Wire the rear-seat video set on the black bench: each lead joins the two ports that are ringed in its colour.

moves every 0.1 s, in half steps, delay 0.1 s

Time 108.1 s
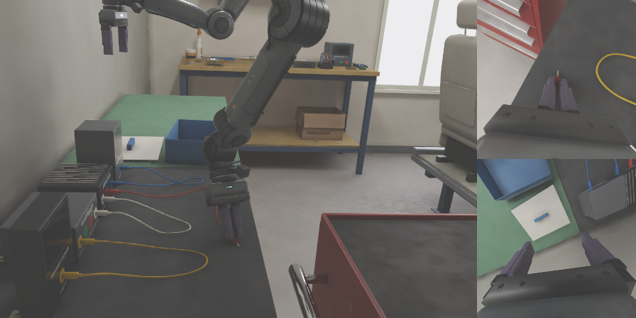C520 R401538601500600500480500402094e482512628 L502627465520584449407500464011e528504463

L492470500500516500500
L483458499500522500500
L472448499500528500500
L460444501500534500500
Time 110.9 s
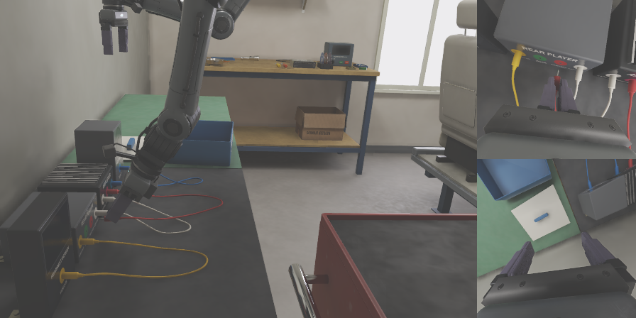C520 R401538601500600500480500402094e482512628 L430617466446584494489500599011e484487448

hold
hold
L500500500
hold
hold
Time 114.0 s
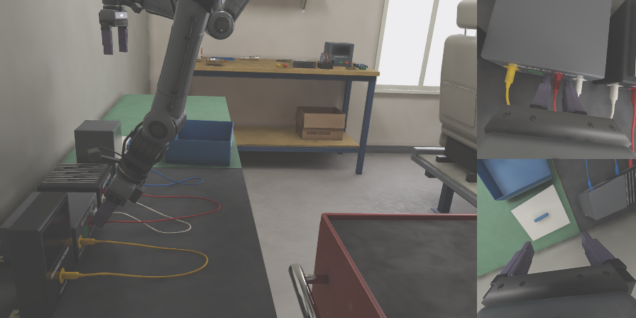C520 R401538601500600500480500402094e482512628 L424619465446584496493500600026e482489450

L504494502
L510484502
L520470501
L531456501500500500508
L545446502
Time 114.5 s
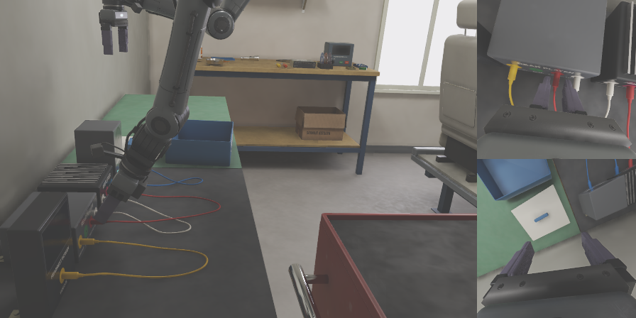C520 R401538601500600500480500402094e482512628 L426615465446584496493500600026e483485448

L555438504500500500521
L564436504
L568438506500500500526
L565444506
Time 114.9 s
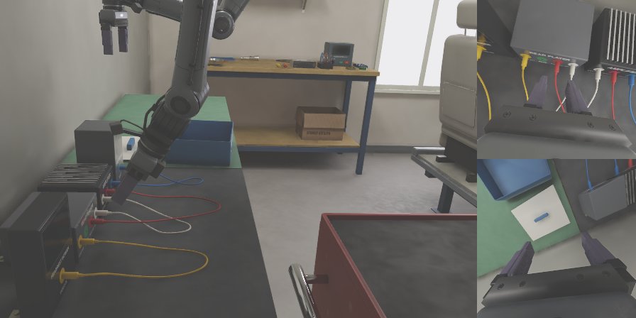C520 R401538601500600500480500402094e482512628 L438602466446584496493501600045e486473441

L556452505501500501503
L541464503
L525478501
hold
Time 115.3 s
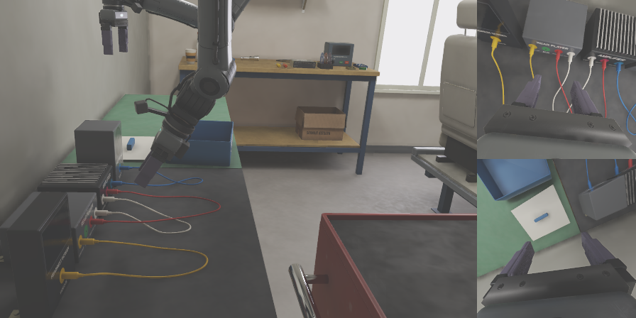C520 R401538601500600500480500402094e482512628 L450591467446584496492500600059e488464437

L503498500
hold
hold
hold
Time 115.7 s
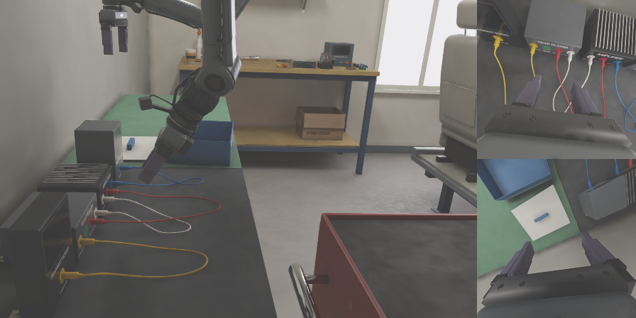C520 R401538601500600500480500402094e482512628 L451590467445584496492500600059e489463437

hold
hold
hold
hold
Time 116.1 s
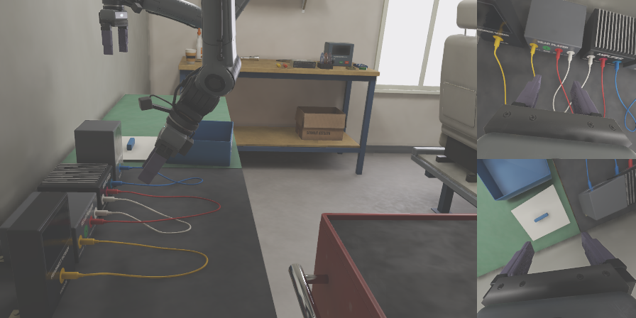C520 R401538601500600500480500402094e482512628 L451590467445584496492500600059e489463437

hold
hold
hold
hold
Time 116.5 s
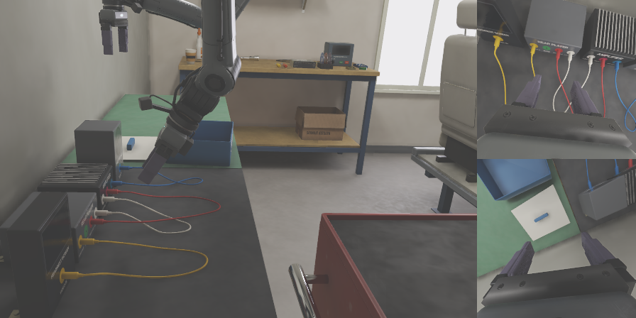C520 R401538601500600500480500402094e482512628 L451590467445584496492500600059e489463437

done
